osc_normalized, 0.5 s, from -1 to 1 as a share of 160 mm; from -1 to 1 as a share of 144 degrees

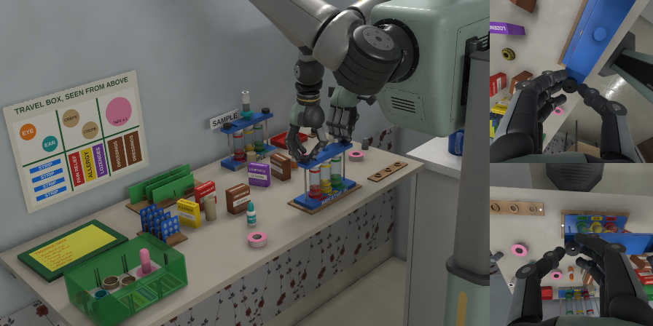R 388 -92 1071, -1 8 -100, -12 99 8, 25, tips 0 -19 145, 23 14 146, 0 23 147, -23 13 146. L 384 78 1071, 6 2 -100, -93 -36 -6, 25, tips 0 19 145, 23 -15 146, 0 -23 148, -23 -14 146. Base. Camera -643 1193 1759, 68 -59 -42, -68 -73 -6

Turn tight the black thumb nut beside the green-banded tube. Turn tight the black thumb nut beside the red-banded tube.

[0.013, 0.012, 0.019, -0.001, -0.004, 0.431, 0.41, 0.000, -0.045, 0.002, 0.000, 0.068, 0.003, 0.000, 0.021, -0.005, 0.000, 0.068, 0.003, 0.019, -0.009, 0.015, 0.003, 0.002, 0.431, 0.44, 0.000, 0.046, 0.002, 0.000, -0.055, 0.003, 0.000, -0.012, -0.007, 0.000, -0.061, 0.003, 0.000, 0.000, 0.000]
